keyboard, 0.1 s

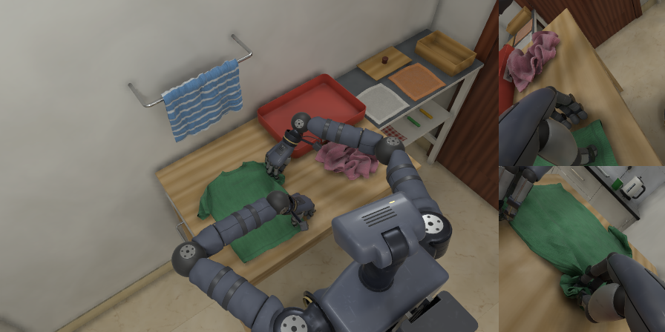R 10 1264 859, -8 99 -7, -76 -11 -64, 0, tips 14 51 119, 23 60 126, 2 57 125, -13 52 122, -28 53 109. L 81 1262 664, -5 100 -4, -79 -6 -61, 40, tips 15 -19 124, 21 -74 125, 4 -75 125, -13 -73 122, -28 -75 109. Base. Camera 2099, -7 81 58, 100 8 0

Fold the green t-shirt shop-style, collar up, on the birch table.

L> d1 w1 x29 thumb 1 -14 -5 index -1 8 -2 middle 0 4 -1
